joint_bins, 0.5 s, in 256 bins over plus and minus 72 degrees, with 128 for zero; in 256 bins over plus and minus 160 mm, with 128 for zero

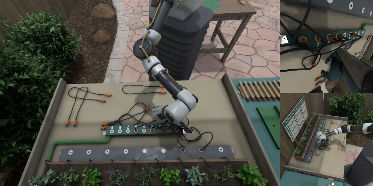R joints 1 56 74 61 -112 83, 228 -539 57, -30 74 -60, -39 -67 -63, 15, tips 15 26 124, 15 67 125, 6 44 74, -10 40 66, -22 39 59. Torso joints 455. Base. Camera 382 -882 758, -39 41 -83, 77 64 -4

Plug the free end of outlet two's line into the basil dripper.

105 138 175 118 129 186 34 128 129 128 128 128 128 128 128 128 128 128 128 128 128 128 128 128 128 128
